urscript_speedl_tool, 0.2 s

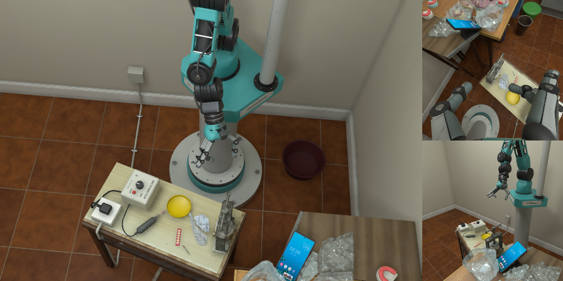R 64 1413 767, 20 76 -62, -93 -5 -36, 57, tips 0 -41 119, 19 83 111, 0 30 111, -19 83 111. Camera 2391, 2 86 51, 100 -2 0

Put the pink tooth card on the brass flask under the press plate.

speedl(in_tool([-0.123, 0.100, 0.180, -0.26, 0.01, 0.25]), a=5)
rq_move(159)
set_thumb([0.000, 0.028, -0.031])
set_index([0.000, 0.000, 0.000])
set_middle([0.000, -0.025, -0.002])
set_ring([0.000, 0.000, 0.000])
